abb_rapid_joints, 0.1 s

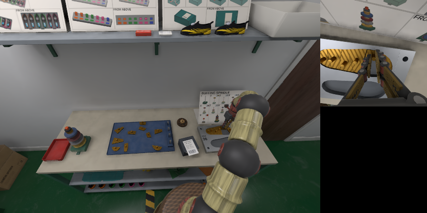R joints 50 48 21 63 0 48 132, 505 -554 53, 0 0 -100, -3 -100 0, 10. Torso joints 257. Base. Camera 56 159 951, 67 -21 -72, -30 -95 0
MoveAbsJ [49.6,47.7,21.0,63.2,0.4,47.9,131.7], vmax, fine, tool0;
g_MoveTo 9.7;
Set_torso [256.5];
Set_base [0.0,0.0,0.0];

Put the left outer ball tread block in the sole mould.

MoveAbsJ [49.5,48.0,20.9,62.9,0.4,48.0,131.8], vmax, fine, tool0;
g_MoveTo 6.9;
Set_base [0.2,0.1,0.0];
